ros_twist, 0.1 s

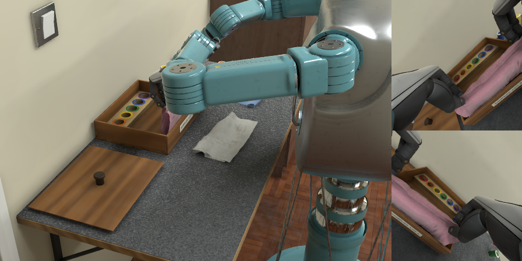R 522 -99 136, 0 0 -100, 100 -1 0, 0, tips 16 35 122, 20 49 123, 4 43 124. L 523 85 137, 0 -1 -100, -100 0 0, 0, tips 14 -33 123, 19 -45 124, 4 -43 123. Base. Camera -9 1256 845, 30 -80 -53, -93 -36 1

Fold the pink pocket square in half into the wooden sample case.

right_twist: {linear: {x: 0.009, y: 0.000, z: -0.055}, angular: {x: -0.01, y: 0.09, z: 0.00}}
right_gripper: {position: 0.000}
right_thumb: {thumb_x: 0.000, thumb_y: 0.000, thumb_z: 0.000}
right_index: {index_x: 0.000, index_y: 0.000, index_z: 0.000}
right_middle: {middle_x: 0.000, middle_y: 0.000, middle_z: 0.000}
left_twist: {linear: {x: 0.014, y: -0.002, z: -0.060}, angular: {x: 0.00, y: 0.00, z: 0.00}}
left_gripper: {position: 0.000}
left_thumb: {thumb_x: 0.000, thumb_y: 0.000, thumb_z: 0.000}
left_index: {index_x: 0.000, index_y: 0.000, index_z: 0.000}
left_middle: {middle_x: 0.000, middle_y: 0.000, middle_z: 0.000}
cmd_vel: {linear: {x: 0.000, y: 0.000}, angular: {z: 0.00}}
